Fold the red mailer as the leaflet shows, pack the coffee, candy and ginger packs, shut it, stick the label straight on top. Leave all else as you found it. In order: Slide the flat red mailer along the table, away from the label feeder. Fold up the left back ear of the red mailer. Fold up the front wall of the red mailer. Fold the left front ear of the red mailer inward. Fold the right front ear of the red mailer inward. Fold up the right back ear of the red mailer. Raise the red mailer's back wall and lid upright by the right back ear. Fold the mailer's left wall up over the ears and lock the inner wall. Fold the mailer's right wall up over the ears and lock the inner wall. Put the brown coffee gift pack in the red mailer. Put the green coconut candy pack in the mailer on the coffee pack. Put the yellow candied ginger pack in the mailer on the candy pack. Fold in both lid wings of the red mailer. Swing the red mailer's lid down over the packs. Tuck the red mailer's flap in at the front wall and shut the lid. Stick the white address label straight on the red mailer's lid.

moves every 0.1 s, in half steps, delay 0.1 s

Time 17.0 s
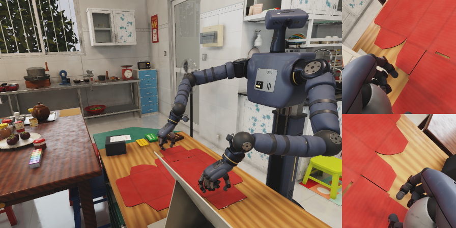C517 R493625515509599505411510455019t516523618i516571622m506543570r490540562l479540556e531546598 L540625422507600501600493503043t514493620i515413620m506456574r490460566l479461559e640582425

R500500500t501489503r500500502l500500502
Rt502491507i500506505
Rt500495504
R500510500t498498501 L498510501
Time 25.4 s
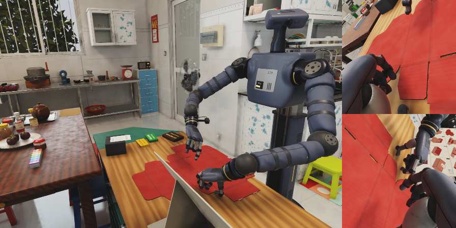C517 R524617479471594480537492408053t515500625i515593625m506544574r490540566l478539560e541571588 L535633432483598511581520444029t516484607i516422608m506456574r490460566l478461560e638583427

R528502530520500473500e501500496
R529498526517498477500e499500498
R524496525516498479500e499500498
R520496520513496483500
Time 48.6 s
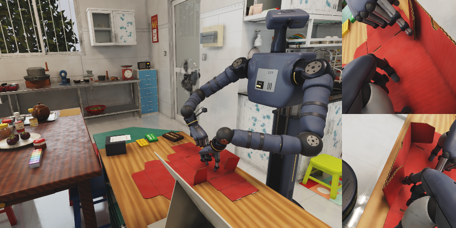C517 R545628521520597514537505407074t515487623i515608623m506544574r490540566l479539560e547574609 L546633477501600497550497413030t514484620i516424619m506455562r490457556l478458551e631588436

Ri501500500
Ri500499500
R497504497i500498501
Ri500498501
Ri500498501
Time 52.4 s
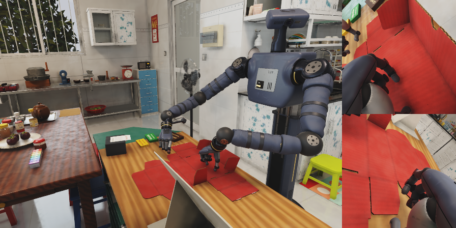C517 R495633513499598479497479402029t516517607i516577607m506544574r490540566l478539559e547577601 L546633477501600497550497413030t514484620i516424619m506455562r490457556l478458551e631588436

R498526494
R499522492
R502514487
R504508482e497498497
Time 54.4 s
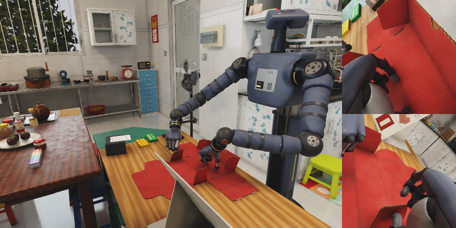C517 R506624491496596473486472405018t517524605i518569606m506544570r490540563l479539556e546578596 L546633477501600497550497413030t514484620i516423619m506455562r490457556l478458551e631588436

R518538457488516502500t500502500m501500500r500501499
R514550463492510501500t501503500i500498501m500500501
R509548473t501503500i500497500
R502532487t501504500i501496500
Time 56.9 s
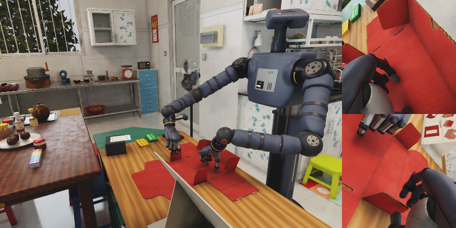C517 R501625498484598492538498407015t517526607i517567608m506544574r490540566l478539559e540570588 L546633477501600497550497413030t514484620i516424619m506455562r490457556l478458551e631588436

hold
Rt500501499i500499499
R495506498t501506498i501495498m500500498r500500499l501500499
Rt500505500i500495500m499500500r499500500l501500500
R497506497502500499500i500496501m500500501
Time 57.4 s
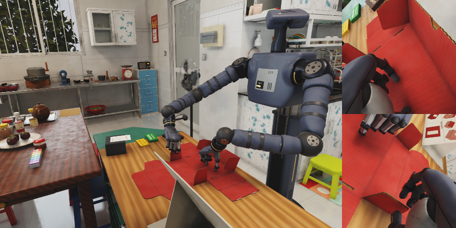C517 R501625498484598492538498408010t518529605i518565607m506544573r490540565l479539559e540570587 L546633477501600497550497413030t514484620i516424619m506455562r490457556l478458551e631588436

R497506497i500497501m500500501r500500501l500500501
Rt500501500i501495500
R495506498500500500500t500502500i501495500
Rt500503500i500495500
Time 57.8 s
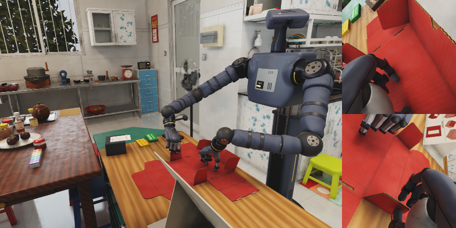C517 R501625498484598492538499408005t517532606i518560608m506543574r490540566l479539560e539570587 L546633477501600497550497413030t514484620i516424619m506455562r490457556l478458551e631588436

R495506498t500503500i500495500
R497506497t500503500i500495500
Rt500498500i501495500
Rt500500499i500499499
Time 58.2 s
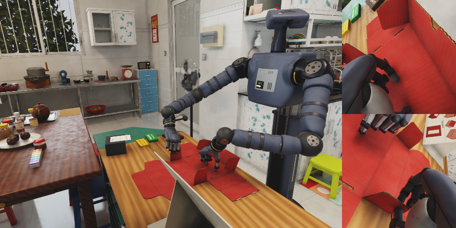C517 R501625498484598492538499408000t517534607i519555608m506544574r490540566l479539560e540570587 L546633477501600497550497413030t514484620i516424619m506455562r490457556l478458551e631588436

Rt501507496i501494496m500500498r500501498l500500498
Rt502516492i503488491m500500497r500500497
Rt503520488i504484488m500500497r500500497l501500497
Rm500500497r500500497l501501497
R506496504t503521488i504485490m500500497r500500497
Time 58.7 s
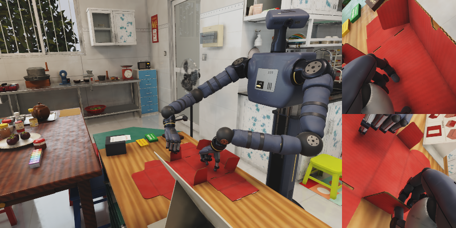C517 R501626498484598492538499408000t517536605i520550605m506544572r490540564l479539558e540570587 L546633477501600497550497413030t514484620i516424619m506455562r490457556l478458551e631588436

R524484513i504484489m500500497r500500497l500500498
R539478520m500500497r500500497l500500498
R548484521t503520486i504484487m500500497l500500498
R553490517t504522485i505481485m500500497r500501497l500501498
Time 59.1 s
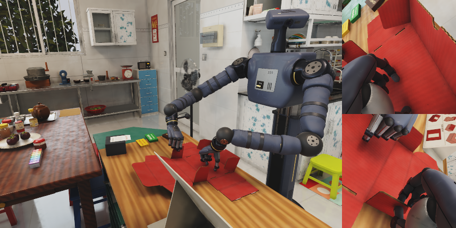C517 R506623500484598492538499408000t517537607i519551607m506545569r490540560l479540555e540570593 L546633478501600497550497413030t515484620i516423619m506455562r490457556l478458551e631588436

R558500513
R561512510t504522485i505480483m500500497l500501498e511504536
R562526507m500500497r499501498e513508529
R555538504
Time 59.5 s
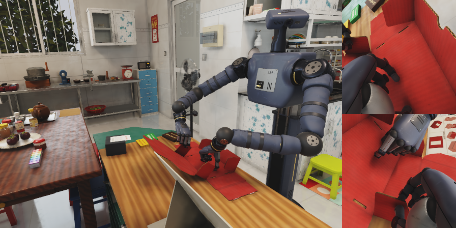C517 R517621504483598492538499407000t516538606i519552609m506545566r490541558l479541552e542570601 L546633478501600498549497413030t516484620i516422619m506455562r490457556l478458551e631588436

R540546498t504521488m500500498l500501499
R519550495
R507550495t502520490i506477480r500502499 L504536494
R497544499 L501524496
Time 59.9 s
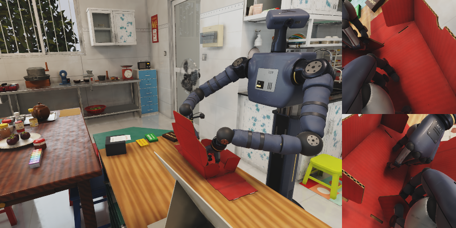C517 R526625504484598491538498407000t520538604i519554610m506545563r490542556l478542551e544573604 L547633478500600498550498413030t515484620i515422619m506455562r490457556l478458551e631588437

R492538503t500521489i506478482 L492504503503498497500
L493470505504496499500
L503428501505494502500t501500500i501500500
L514402491503492503500t501498500i501502500
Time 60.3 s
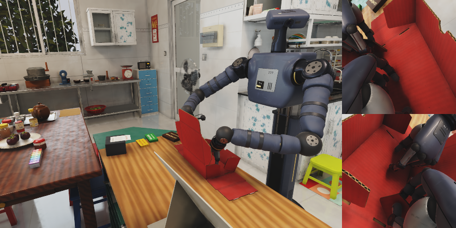C517 R526627503483598490538497408000t522538605i519553609m506546562r490543555l479542550e545573604 L546631479501600498551498414032t515486621i515421620m506455562r490457556l478458551e630588436

L517402483502492499500t500508499i500492500m500501512r500503510l501503508
L507440485t500508502i499494500
Lt500503503i500499500m500501508r500502507l501501505
L495504498t500494503i500507500m500500498r500499498l500499498
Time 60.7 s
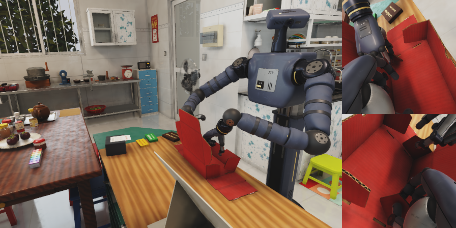C517 R526627504483598490538497408000t522538605i519553609m506546562r490543555l479542550e545573604 L550612477500600500555500417039t515491621i515416620m506457571r490460563l479461557e632583430

Lm500500497r500500497l501500497
R495504498500500500500 Lt500494500i500505500m500500497r500500497l501500498
Lm500500497r500500497l501499498
Lm500500497l500500498
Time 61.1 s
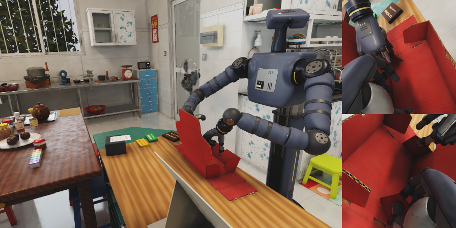C517 R526626504482598490538497407000t522538605i519553609m506545563r490543556l478542550e545573605 L550612477500600500555500416030t515485624i515423620m506457570r490460562l479461556e632583430

Lm500500497r500500497l500500498
Lm500500497r500499497l500500498
Lt500499500m500500497l500499498
L499502498t500512499i500490498m500500503r500500503l500500502
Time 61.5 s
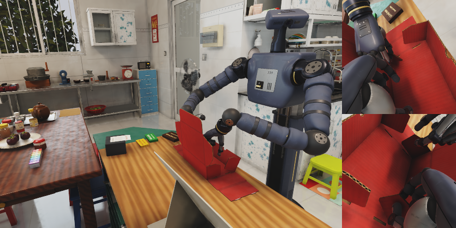C517 R526626503483598490538497407000t522539606i519553609m506545563r490543556l478542551e545573604 L550612476501600500555500416028t515484624i515424620m506457566r490459558l479460553e632583430

R499524503503498497500 L518490472503498501500t500509494m500500509r500501509l500501507
R498540507507498495500 L542476440504494505500t500504500i500497500m500500508r500501507
R497544510 L554480414507492506500t500505500i500499498m500500505r500500505
L552494402508494504500t500500497i500502496
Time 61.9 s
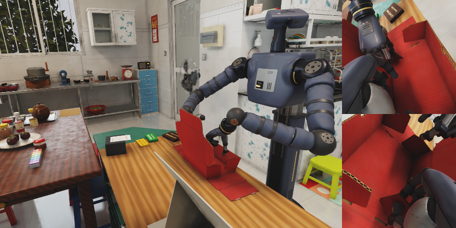C517 R526627503484598490538497408000t522539605i519553609m506546562r490543556l478542550e545573604 L554609471499600501557502418040t515491621i515415619m506457572r490460565l479461558e638582426

L539508396507494502500t500500493
L526516397508492504500t500497493i500502494
L519534400508488504500t500496492
L512552404508486505500t500494498i500504499
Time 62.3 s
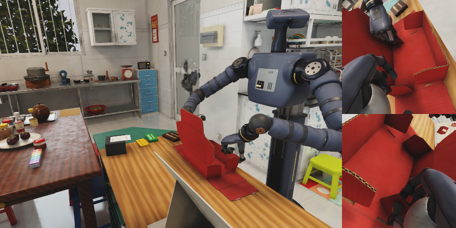C517 R527627504483598490539497408000t522539605i519553609m506546562r490543556l479542550e545574604 L564609450494600506561509421038t515491617i516418614m506457574r490460566l479461559e655578419

L509568420506488504500t500488498i501511498m500500498r500500497l500500498
L509576437505490502500t500497495i500503496m500500501r499500500l501500500
L508582452505494502500t500498499i500501499m500499500
L505586462503494503500t500505498i500495498m500500501r500500502l500500501
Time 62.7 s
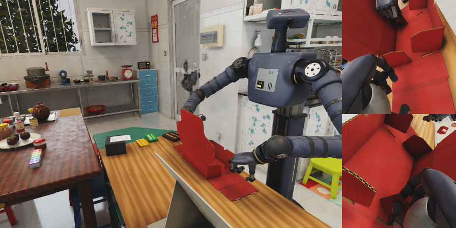C517 R527627504483598490539497408000t522539605i519553609m506546562r490543556l479542550e545574604 L568621433490599511567515427024t516481612i516427610m506457573r490460565l479461558e663579419

L502562476t500501497
L498526490i500499498
L495506498500500500500
hold
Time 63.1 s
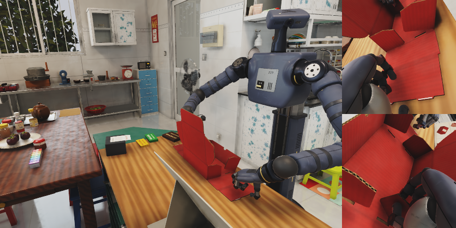C517 R527627504482598490539497408000t522539605i519553609m506546562r490543556l479542550e545574604 L570633428488598512569517429029t516484608i516422608m506457574r490460566l478461559e664582422

Lt500500499
L489514498499504498500
L482526496501508497500
L481526501
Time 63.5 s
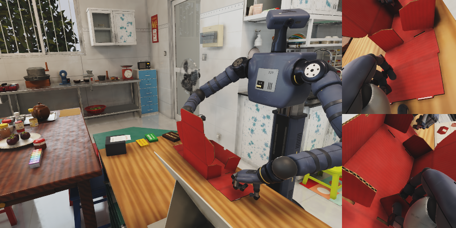C517 R527628504482598490539498408000t522539605i519553609m506546562r490543556l479542550e545574604 L569635428488598512567517428029t516484607i516422608m506457574r490460566l478461559e664582422

L486516507
L488510515
L487510522
L487510517500502500500t501501500
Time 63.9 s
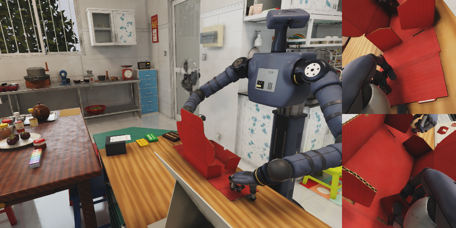C517 R527628504482598490539498408000t522539605i519553609m506546562r490543556l479542550e545574604 L567636430488598513566517427029t515483607i516422608m506457574r490460566l478461559e660584423

Lt501500500
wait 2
Lt502498500
L492510507
L492502507
L493492509t502497499
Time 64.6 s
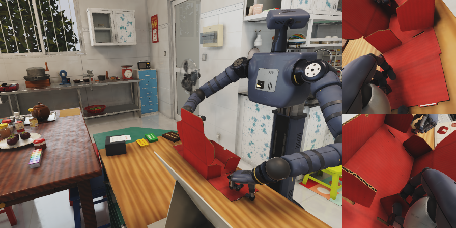C517 R527628504482598490539498408000t522539605i519553609m506546562r490543556l479542550e545574604 L566636431488599512566517426031t515486607i516422608m506457574r490460566l478461559e660584424

L491480510
L491470512t501496498
L489466517
L486466520t501495498
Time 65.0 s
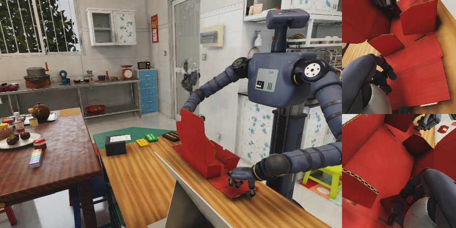C517 R526628504482598490538498408000t523539606i519553609m506546561r490543556l479542550e545574604 L566632431488599512566517426031t516486608i516422608m506457574r490460566l478461559e660583423

L485472523t501495498
L487480517t501495498
L497496497t501496498
L507516474
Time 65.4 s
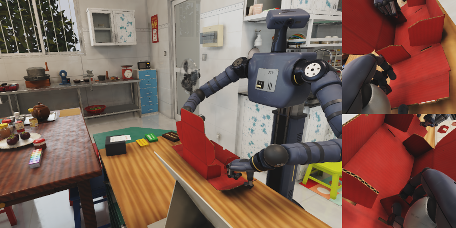C517 R526628504482598490539498408000t522539606i519553609m506546561r490543556l479542550e545574604 L565625434488599512565517426029t516484607i516422608m506457574r490460566l478461559e660581421

L510544464t500500499
L508564469t499503501
L500558487
L493538505
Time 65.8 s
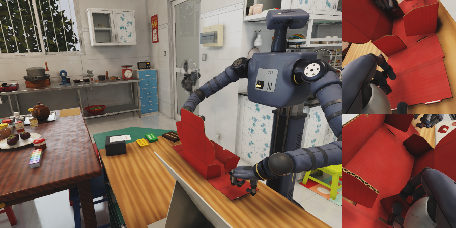C517 R526628504482598491539498408000t522539606i519553609m506546561r490543556l479542550e545574604 L567632429488598513565518427026t517481606i516422608m506457574r490460566l478461559e661583422

L488520515
L488508519502500499500
L491502516515500505500
L494496507529500511500
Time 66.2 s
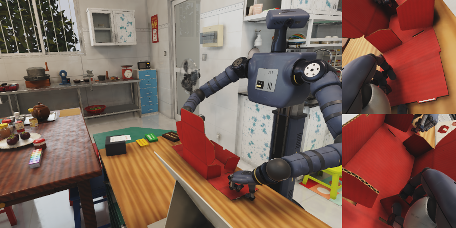C517 R526628504483598491539498408000t522539606i519553609m506546561r490543556l479542550e545574604 L566636431488598513566518427029t516484607i516422608m506457574r490460566l478461559e660584424

L495488504536500512500
L493480505535500515500
L492472507533500514500
L491466510529498511500t502499500
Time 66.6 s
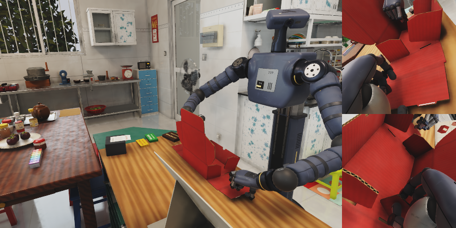C517 R526628504483598491539498408000t522539606i519553609m506546561r490543556l479542550e545574604 L566633432479592534563539433030t515485607i516422608m506457574r490460566l478461559e659587426

L487458516523488504500t502498500
L482454521517476500500
L482460521512470498500t502498499e548502504
L487468517509466497500
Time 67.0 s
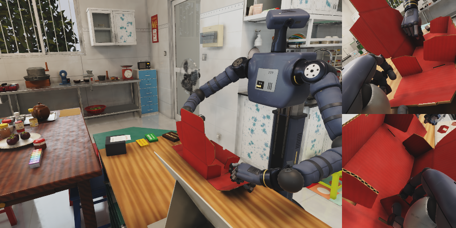C517 R526628504483598490538498408000t522539606i519553609m506546561r490543556l479542550e545574604 L564623434471584546566552446030t515484607i516422608m506457574r490460566l478461559e662588428

L490474512508466497500
L493476509506466498500t501503503i499497503
L495478508506466498500
L496478508506468498500t500505504i499496504
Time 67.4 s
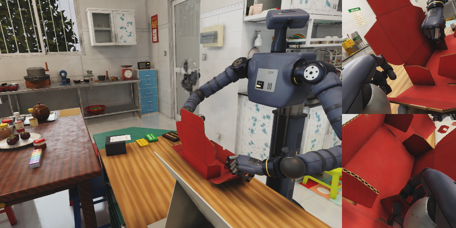C517 R526628504483598491539498408000t522539606i519553609m506546561r490543556l479542550e545574604 L563617437462582542578553467029t516484607i516422608m506457574r490460566l478461559e673588429

L496478506503468497500t500505505i500497504
L496478506503470497500t499506506i500496506
L493474509504478501500t498506508i500497506
L491474510504486505500t499503505
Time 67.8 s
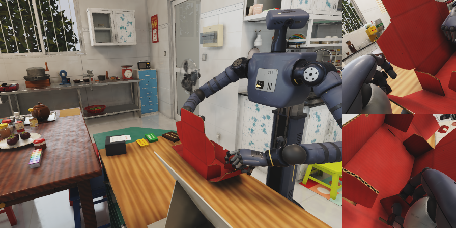C517 R526628504483598491539498408000t522539606i519553609m506546561r490543556l479542550e545574604 L562611438454582534584552488039t515491613i515416614m506457574r490460566l478461559e682585428

L491484505t499500503
hold
Lt501497500
Lt502496499
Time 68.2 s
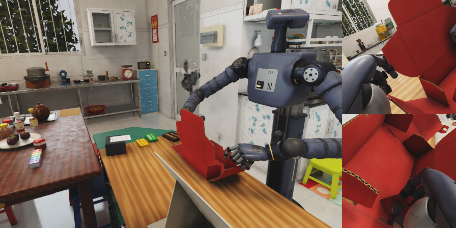C517 R526628504483598491539498408000t522539606i519553609m506546561r490543556l479542550e545574604 L562607440450580532583555494044t513495619i515415618m506457574r490460566l478461559e683584428

Lt503496499
Lt502497499
Lt502498499
L493504498
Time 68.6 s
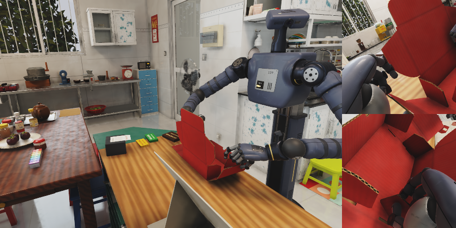C517 R526628504483598491539498408000t522539606i519553609m506546561r490543556l479542550e545574604 L562607440450580532583555494040t515491618i515415618m506457574r490460566l478461559e683584428

Lt501499499
Lt501500499
L495504498
hold
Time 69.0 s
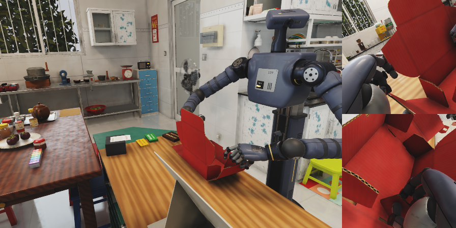C517 R526628504483598491539498408000t522539606i519553609m506546561r490543556l479542550e545574604 L561607440450580532583555494039t515490617i515415618m506457574r490460566l478461559e683584428

Lt500502501i500499501m500500501
Lt501504503i502494504m499499512
Lt500512506i504487506m498489532
Lt500516506i505483505m499460547
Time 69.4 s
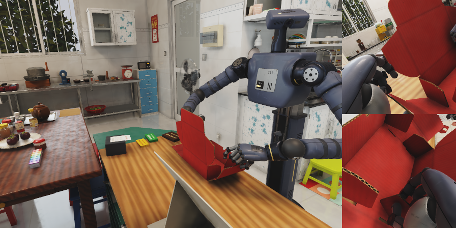C517 R526628504483598491539498408000t522539606i519553609m506546561r490543556l479542550e545574604 L561607440450580532583555494043t515493618i515413620m506457577r490460566l478461559e683585428

Lt500515504i506487502m501441538
Lt497508501i506494500m502454519
Lt502504499m502474502
Lm500489500
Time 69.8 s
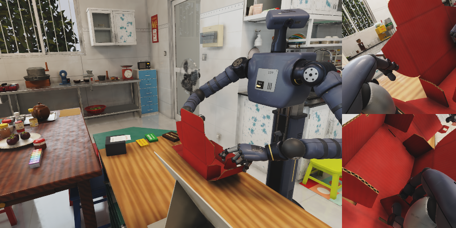C517 R526628504483598491539498408000t522539606i519553609m506546561r490543556l479542550e545574604 L561607440450580532583555493096t513511623i522395624m506405626r490460566l478461559e683584428

Lt504502500i500499500m500493500
hold
hold
hold
hold
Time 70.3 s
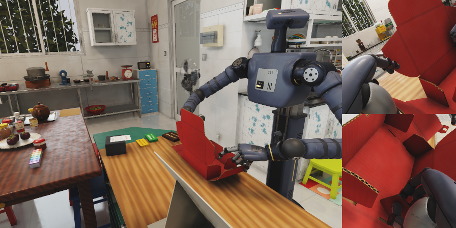C517 R526628504483598491539498408000t522539606i519553609m506546561r490543556l479542550e545574604 L561607440450580532583555493096t515514622i524394624m506394626r490460566l478461559e683584428

Lt501499500
Lt501498500
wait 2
Lt501499500
hold
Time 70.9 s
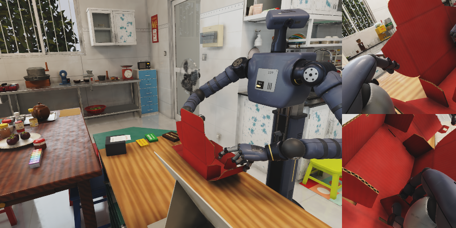C517 R526628504483598491539498408000t522539606i519553609m506546561r490543556l479542550e545574604 L561607440450580532583555493096t516511622i524394624m506394626r490460566l478461559e683584428

Lt502498501
hold
Lt503497501
Lt501497500
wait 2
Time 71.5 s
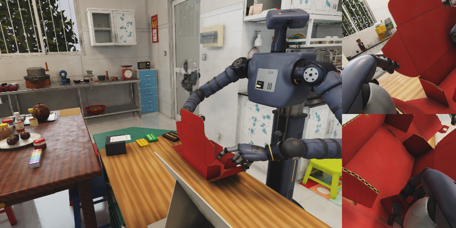C517 R526628504483598491539498408000t522539606i519553609m506546561r490543556l479542550e545574604 L561607440450580532583555493096t517509623i524394624m506394626r490460566l478461559e683584428

Lt502499500
Lt500499500
hold
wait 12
L491492505498502501500t500496501i500504501m500504500
